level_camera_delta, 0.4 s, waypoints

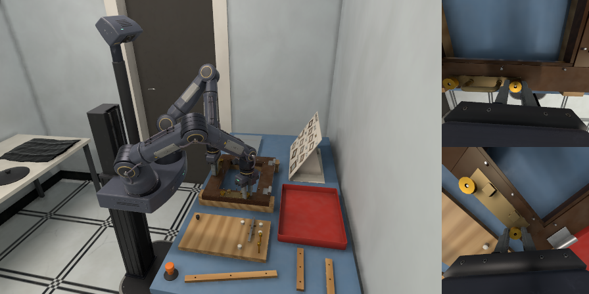R 81 816 1115, 0 100 0, 77 0 64, 25. L -76 816 1335, 1 100 0, -29 0 -96, 25. Base. Camera 907, -2 45 89, 100 5 0

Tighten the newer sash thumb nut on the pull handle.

R501499500500578499515 L501500499500406499515 B500500500
